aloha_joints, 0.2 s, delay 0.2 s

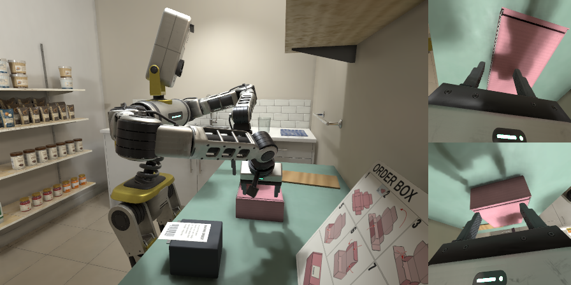R joints 92 51 -100 95 -57 61 -63, 458 -135 106, -7 59 -81, -99 -11 0, 84. L joints 107 14 -105 105 -81 76 4, 382 0 120, 7 1 -100, 99 11 7, 62. Torso joints 442. Base. Camera 539 -848 405, -30 93 -20, 95 31 0
[1.862, 0.249, -1.835, 1.830, -1.408, 1.323, 0.072, 0.56, 1.602, 0.888, -1.748, 1.658, -1.001, 1.072, -1.103, 0.76, 0.442, 0.000, 0.000, 0.000]

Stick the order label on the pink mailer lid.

[1.862, 0.248, -1.835, 1.829, -1.409, 1.323, 0.072, 0.56, 1.601, 0.892, -1.748, 1.661, -1.002, 1.072, -1.104, 0.76, 0.442, -0.042, 0.002, -0.112]
